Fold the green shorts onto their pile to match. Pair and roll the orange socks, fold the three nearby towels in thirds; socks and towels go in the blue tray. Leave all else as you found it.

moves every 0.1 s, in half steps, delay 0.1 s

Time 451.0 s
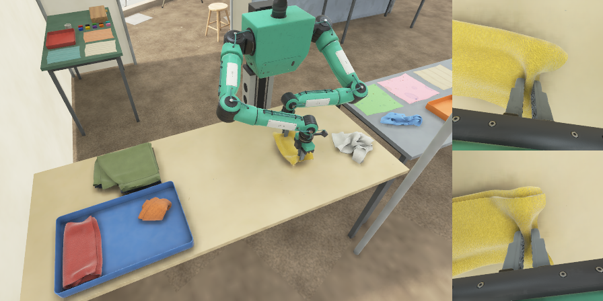C546 R592750487500600500531500405012e501676495 L578750529503600493469507595012e666701556

R499424462496498499500 L494424462496498499500e489454466
R501426455496498499500 L494428453496498499500
R498436449496498499500 L495438449496498499500
R500452442 L494452442
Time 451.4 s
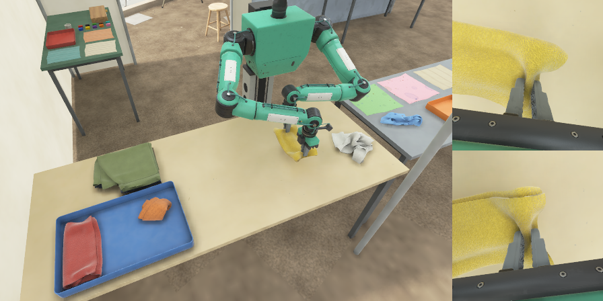C546 R591734476502600497533497406012e499668493 L577734518504599491467510594012e663692549

R497466433497498500500e510478496 L491466433499498501500
R496474421497496500500e513478496 L490474421
R495474408496496499500 L489476408497496500500
R495480411 L488480409
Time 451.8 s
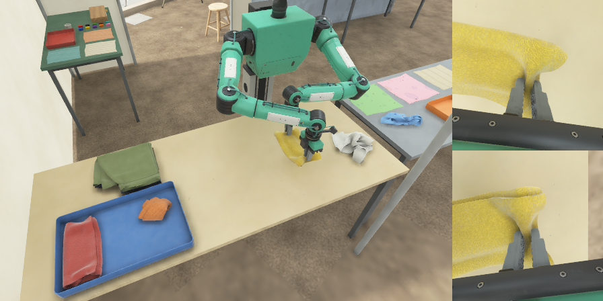C546 R590728458502600497535496406012e501664492 L574728499504599491466510593012e657686544

R495482416496498499500 L489482414499496501500
R496486438 L493486435
R498490458496498499500 L495492457
R500494480 L498494480
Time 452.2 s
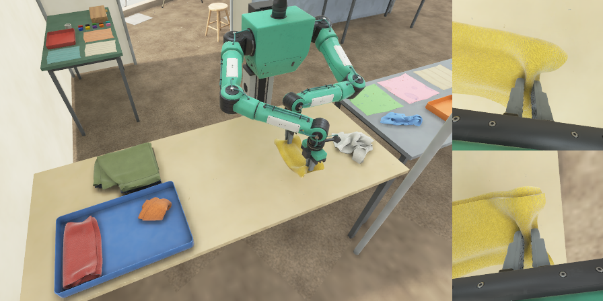C546 R589726445502600496536495407012e505663492 L572726487503600491465510593012e649681540

hold
hold
hold
hold
B500498500
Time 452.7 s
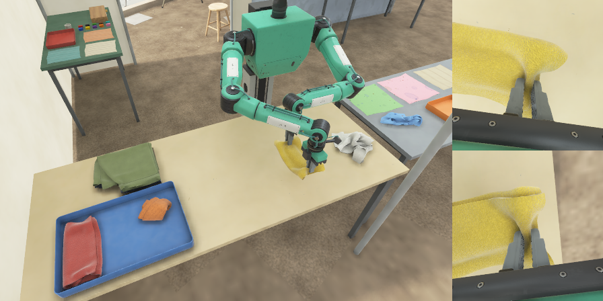C546 R589726445503600495536494407012e505663492 L572726486503599490465510593012e649681540

B500493500
B500488500
B500482500
B500477500
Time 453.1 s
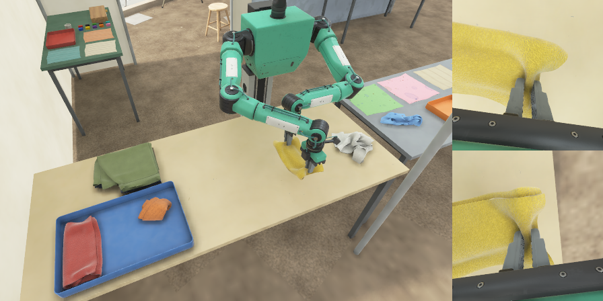C546 R586726444502600495536494407012e500663490 L569726485503599490465510593012e645681539

B501471500
B501466500
B501461500
B500457500
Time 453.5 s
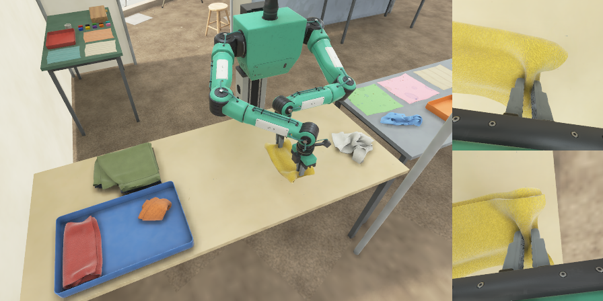C546 R573726439502600495536495407012e487663485 L557726480503599490465510593012e631681534

B501452500
B501447500
B501443500
B500440500
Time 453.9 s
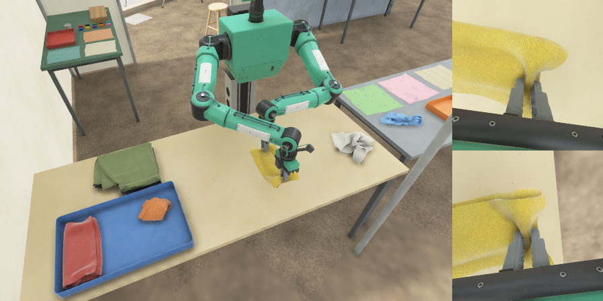C546 R553726431502600495536494407012e466663477 L537726473503599490465510593012e610681526

B501438500
B501435500
B501432500
B501430500
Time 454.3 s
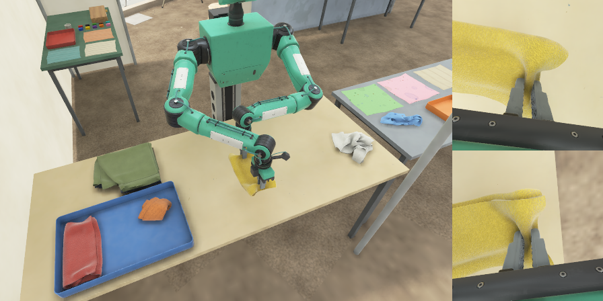C546 R524726420503600495536495407012e440663467 L507726462503599490465510593012e584681516

B501428500
B501427500
B501426500
B501425500
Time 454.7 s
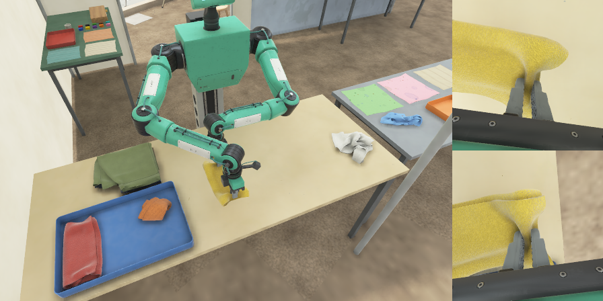C546 R497726411503600495536495407012e410663456 L481726452503599490465510593012e554681505

B501427500
B501426500
B501426501
B501428500
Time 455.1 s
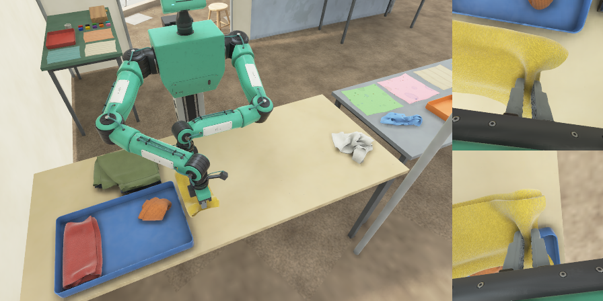C546 R467726399503600495536495407012e380663445 L451726441503599490465510593012e524681494

B501430500
B501432500
B501434500
B501438500
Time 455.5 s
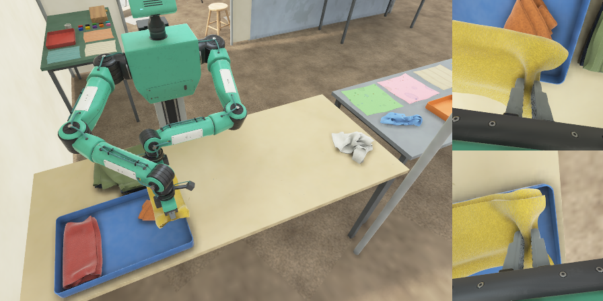C546 R436726387503600495536495407012e352663434 L419726429503599490465510593012e496681483

B501440500
B501444500
B501448500
B500453500
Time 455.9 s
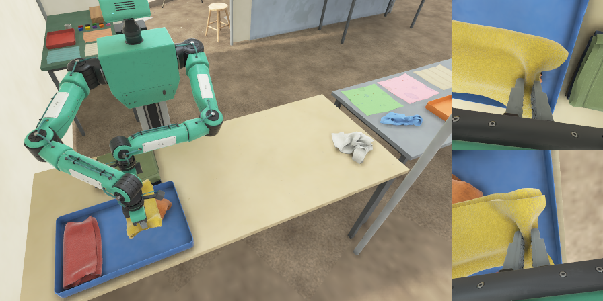C546 R413726379503600495536495407012e329663426 L396726420503599490465510593012e474681475

B500456500
B501461500
B501466500
B500471500
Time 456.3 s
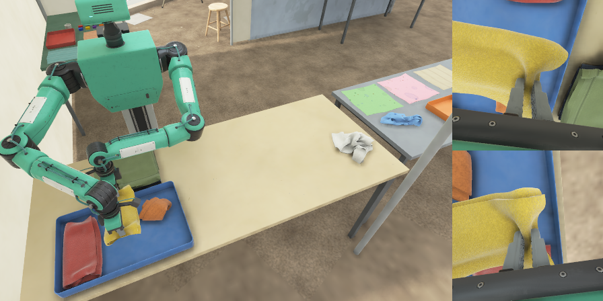C546 R397726373503600495536494407012e313663420 L380726414503599490464510593012e457681468

B500477500
B500482500
B500488500
B500493500
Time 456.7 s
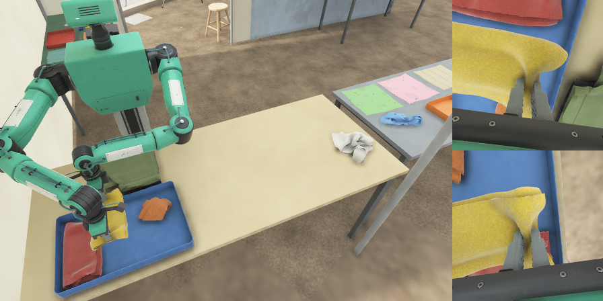C546 R389726370503600495536494407012e305663417 L372726411503599490465510593012e450681466

hold
hold
hold
hold
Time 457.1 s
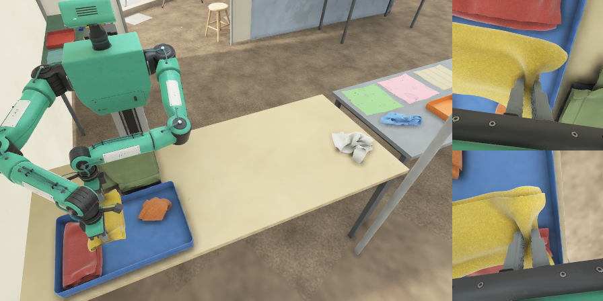C546 R389726370502600495536495407012e305663417 L372726411503599490464510593012e449681465

hold
R503514503 L503514503
R507534504 L507534504501500501500
R510556504499500501500 L511556503
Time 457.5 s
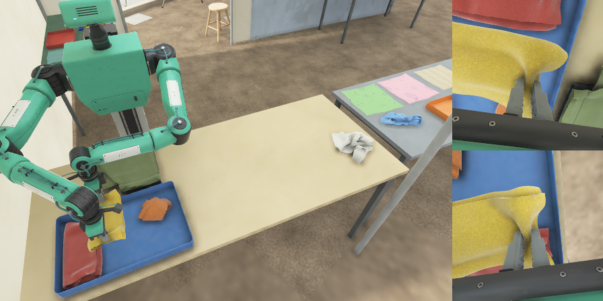C546 R389728370503600495536495407012e306665417 L372728411503599491465510593012e449683466

R510568502500500503500 L513570502503498500500
R508572503 L511574503503498500500
R507564502501500501500 L507564504504500501500
R504552501 L504554504
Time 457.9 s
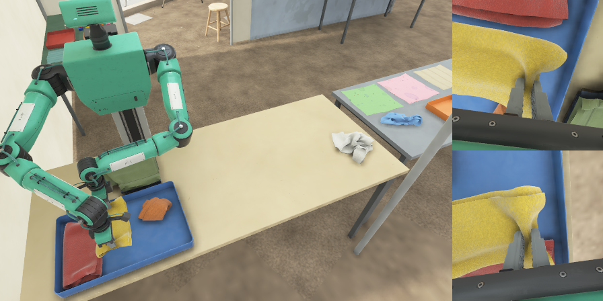C546 R390743370501600496536496407012e310673418 L374743411503600493464507593012e449690469

R501544504500498500500e521522505 L501544504503498503500
R500540503500498500500e518516505 L500540503503498503500
R500538503503500500500 L500540503504500501500
R503536503 L501538501504500501500
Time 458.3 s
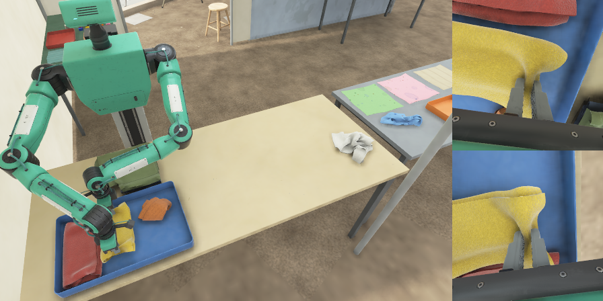C546 R391755370501600498536498407012e313677419 L375755411502600496464504593011e447695471

R501532501 L501534501504500501500
R500528503501500501500 L501528504504500501500
R499522504 L500522506
R500514503 L500516503501500501500
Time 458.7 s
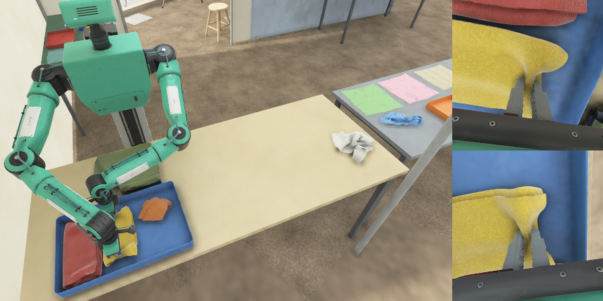C546 R391761370500600500536500407012e316680420 L375761411501600499464501593011e445698472

R500508503 L500510503501500501500
R503504503 L500504503
hold
hold
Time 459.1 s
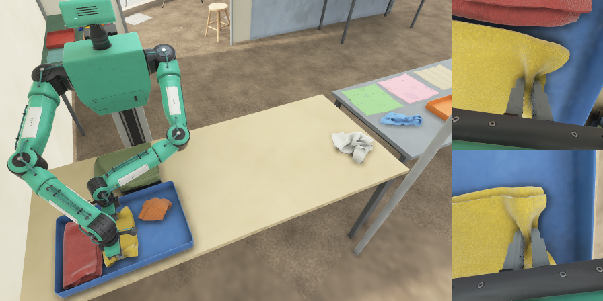C546 R391763370500600499536499407011e316681421 L375763411500600500464500593011e445699472

hold
R499502501 L500502503
R500506503 L500506503
R500508503 L500510503
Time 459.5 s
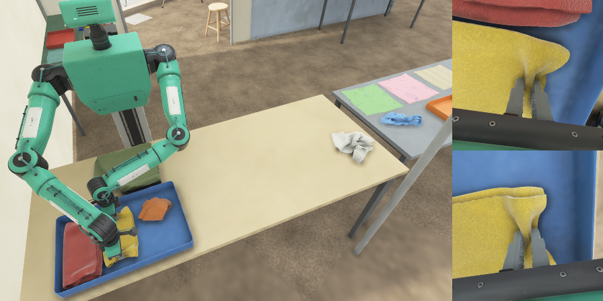C546 R391764370500600499536499407011e317682421 L374764411500600500464500593011e445699472

R500508503 L503510503
R501506501
R500506500501500501508 L501506504501498501508
R501506499 L500506506
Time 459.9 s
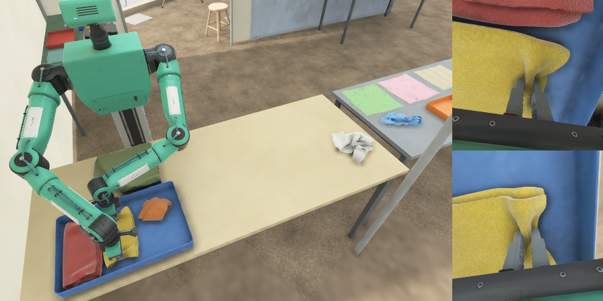C546 R391764370500600500536500407013e318682421 L374764411500600500464500593013e444699472

R503504497500500500510 L500506508500500500510
R503504494500500500507 L498506510501500499507e499498499
R501506496500500500507 L500504508501500499507
R503504494 L498504510
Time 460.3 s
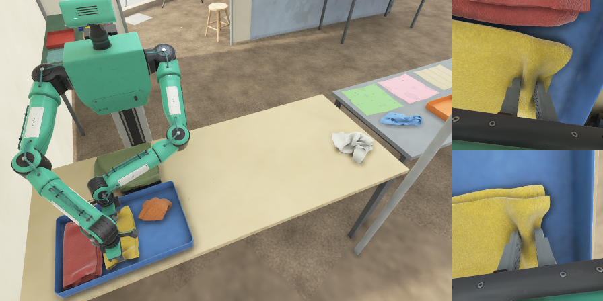C546 R391764369500600501536501407022e319682421 L374764413500600500464500593021e445699472

R503504492499500499518 L498506513501500501520
R503504494 L498506510
R501504496500500500510 L498504510500500500510
R501504496 L498504510
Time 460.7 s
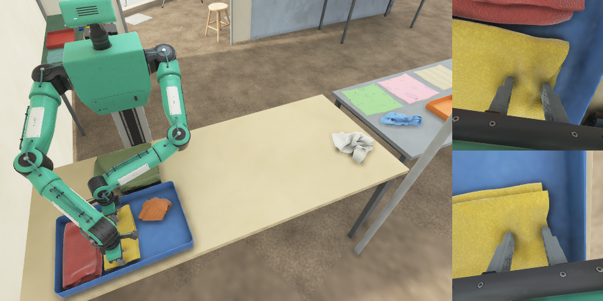C546 R392764367500600501536501407050e321682422 L373764414500600500464500593050e445699473

R501504496 L500504508
R503502497
R501502499 L500506506
hold
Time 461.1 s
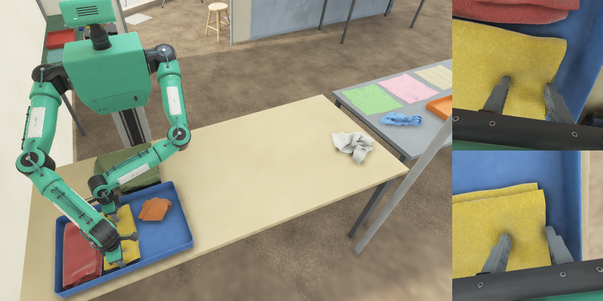C546 R392764366500600501536501407050e322683422 L373764415500600500464500593050e446700473

hold
R501492501 L501494504
R501482501 L501484504
R500466500 L503468503
R500454503 L503454503
